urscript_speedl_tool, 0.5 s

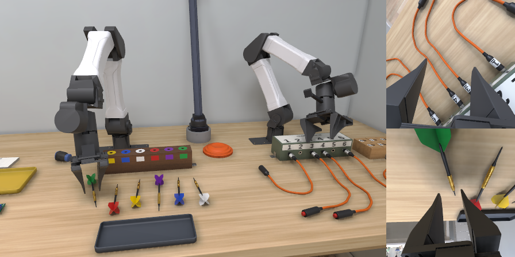R -270 400 647, 13 92 -37, 92 3 40, 33. L 387 325 812, -12 77 -62, -60 44 67, 75. Camera 1213, 0 34 94, 100 1 0

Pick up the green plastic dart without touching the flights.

speedl(in_tool([0.006, 0.004, 0.038, -0.01, 0.01, 0.02]), a=5) # right
rq_move(141) # right
speedl(in_tool([0.000, 0.000, 0.000, 0.00, 0.00, 0.00]), a=5) # left
rq_move(0) # left
